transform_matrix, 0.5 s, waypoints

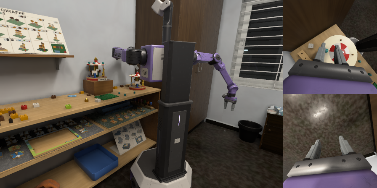R -15 -729 652, 0 0 -100, 100 7 0, 60. L 605 -11 999, -24 -60 -76, -93 37 -1, 30. Base. Camera -896 618 1120, 88 -40 -24, -41 -91 3
right matrix: -0.073 0.997 0.002 -0.015 0.997 0.073 -0.002 -0.729 -0.002 0.001 -1.000 0.652; gripper: 0.060
left matrix: -0.285 -0.929 -0.237 0.605 -0.705 0.371 -0.604 -0.011 0.649 -0.005 -0.761 0.999; gripper: 0.030
base: 0.000 0.000 0.000

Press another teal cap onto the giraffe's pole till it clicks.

right matrix: -0.073 0.997 0.002 -0.015 0.997 0.073 -0.002 -0.729 -0.003 0.002 -1.000 0.652
left matrix: -0.534 -0.826 -0.179 0.477 -0.782 0.563 -0.268 0.056 0.322 -0.003 -0.947 0.979; gripper: 0.034
